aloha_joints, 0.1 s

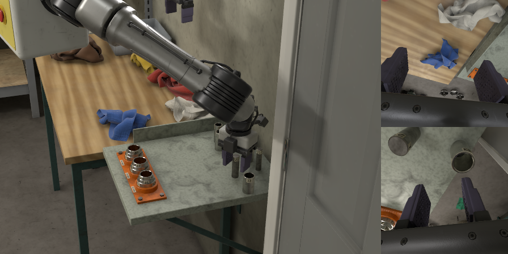R joints 51 53 -92 96 60 -60 28, 424 -318 97, 0 1 -100, 40 -92 -1, 46. L joints 61 40 -63 92 68 -98 46, 563 239 329, 0 0 -100, 0 -100 0, 94. Torso joints 566. Camera -450 -1513 1057, 45 74 -50, 86 -51 1
[1.072, 0.691, -1.107, 1.606, 1.194, -1.704, 0.801, 1.00, 0.885, 0.931, -1.614, 1.676, 1.054, -1.046, 0.487, 0.49, 0.566]

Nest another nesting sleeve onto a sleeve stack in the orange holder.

[1.072, 0.692, -1.107, 1.607, 1.195, -1.704, 0.801, 1.00, 0.906, 0.905, -1.607, 1.567, 1.115, -1.027, 0.390, 0.49, 0.566]
